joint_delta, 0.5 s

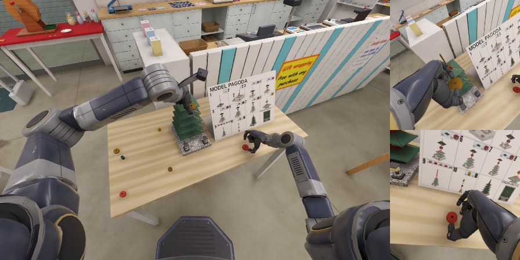R joints 70 34 -70 79 58 -59 -12, 521 -271 27, -5 34 -94, 99 15 0, 36, tips 15 12 112, 15 82 112, 6 44 74, -10 40 66, -22 39 60. L joints 28 80 -73 103 50 -83 84, 524 22 293, 5 -34 -94, -99 -14 0, 18, tips 17 -24 107, 17 -69 108, 6 -45 63, -10 -43 56, -22 -42 51. Torso joints 565. Base. Camera 109 0 680, 61 1 -79, 1 -100 0

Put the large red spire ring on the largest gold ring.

R501500500502500499501501t500500500i499500500m499500500r500501499l500500500 L462570568310577529359485t501490496i502510496m500500500r500501500l501501501 B500500500
